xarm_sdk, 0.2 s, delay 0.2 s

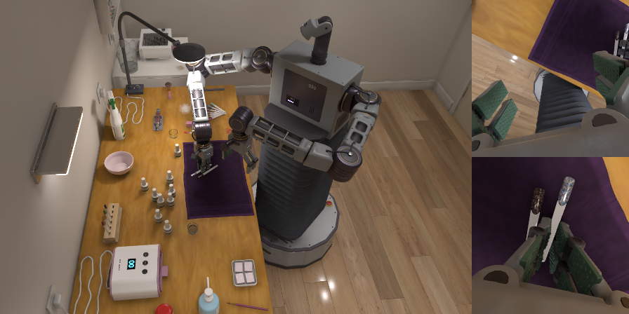R 438 -293 772, 0 0 -100, -17 -98 0, 10. L 507 -30 1029, 0 0 -100, 0 -100 0, 112. Camera 1431 657 2219, -56 -43 -71, -63 77 3
right.set_servo_cartesian([438.4, -292.6, 771.7, 179.9, -0.1, -10.0])
right.set_gripper_position(76)
left.set_servo_cartesian([506.9, -30.2, 1029.4, -179.9, 0.1, 0.0])
left.set_gripper_position(850)

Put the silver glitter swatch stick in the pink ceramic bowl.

right.set_servo_cartesian([440.0, -295.0, 791.0, 179.6, -0.3, -10.0])
right.set_gripper_position(44)
left.set_servo_cartesian([506.9, -30.0, 1029.4, -179.9, 0.0, 0.0])
